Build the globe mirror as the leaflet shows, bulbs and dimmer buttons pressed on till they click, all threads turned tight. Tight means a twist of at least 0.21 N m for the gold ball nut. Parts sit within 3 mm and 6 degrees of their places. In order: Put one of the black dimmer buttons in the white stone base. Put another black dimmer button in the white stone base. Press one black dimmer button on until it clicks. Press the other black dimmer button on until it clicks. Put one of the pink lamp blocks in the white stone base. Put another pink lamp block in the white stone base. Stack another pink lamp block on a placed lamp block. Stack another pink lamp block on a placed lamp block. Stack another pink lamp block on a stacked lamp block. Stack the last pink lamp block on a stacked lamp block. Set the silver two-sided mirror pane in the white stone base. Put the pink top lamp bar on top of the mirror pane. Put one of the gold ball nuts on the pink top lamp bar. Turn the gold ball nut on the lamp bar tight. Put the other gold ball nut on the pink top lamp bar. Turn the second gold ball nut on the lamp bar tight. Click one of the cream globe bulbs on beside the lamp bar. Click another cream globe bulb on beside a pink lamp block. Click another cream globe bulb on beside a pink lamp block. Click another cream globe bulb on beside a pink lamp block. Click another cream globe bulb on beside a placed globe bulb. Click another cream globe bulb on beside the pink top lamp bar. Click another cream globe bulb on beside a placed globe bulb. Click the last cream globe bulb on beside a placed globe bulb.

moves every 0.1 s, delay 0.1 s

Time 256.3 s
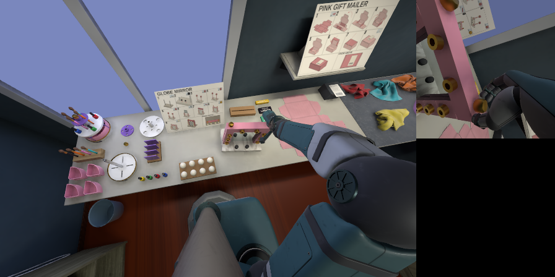C567 R577658338546588514471500596036t515521624i523572625m507572625e549543248 E580567

hold
Rt500505500i500496500m500496500
hold
Rt500505500i500496500m500496500
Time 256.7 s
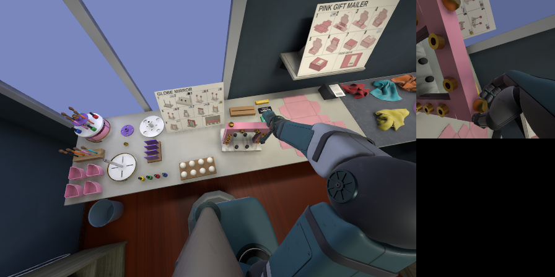C567 R577658338546588514470500596032t515524624i523570625m507570625e549544248 E580567

Rt500504500i500496500m500496500
Rt500504500i500496500m500496500
Rt500499500i500496500m500496500
Rt500499500i500501500m500495500
